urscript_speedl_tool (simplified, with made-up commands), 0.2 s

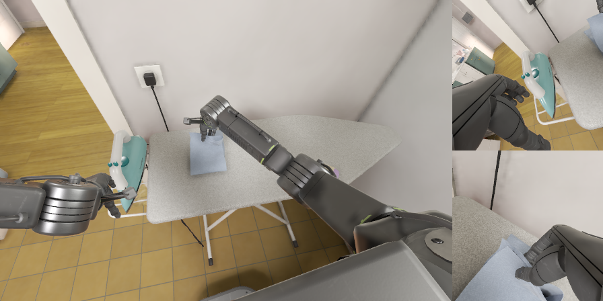R -83 582 516, -18 97 -15, -12 13 98, 0, tips 12 28 105, 16 41 105, 4 40 106, -10 38 102, -23 40 92. L -266 471 219, 0 100 0, 48 0 -88, 70, tips 12 2 105, 18 -81 105, 3 -80 106, -11 -81 102, -23 -78 90. Camera 1533, 0 79 61, 100 0 0

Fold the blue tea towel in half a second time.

right: speedl(in_tool([-0.014, 0.075, 0.053, 0.13, -0.02, 0.00]), a=5)
right: rq_move(255)
right: set_thumb([0.000, 0.000, 0.000])
right: set_index([0.000, 0.000, 0.000])
right: set_middle([0.000, 0.000, 0.000])
right: set_ring([0.000, 0.000, 0.000])
right: set_little([0.000, 0.000, 0.000])
left: speedl(in_tool([0.000, 0.000, 0.000, 0.00, 0.00, 0.00]), a=5)
left: rq_move(35)
left: set_thumb([0.000, 0.000, 0.000])
left: set_index([0.000, 0.000, 0.000])
left: set_middle([0.000, 0.000, 0.000])
left: set_ring([0.000, 0.000, 0.000])
left: set_little([0.000, 0.000, 0.000])
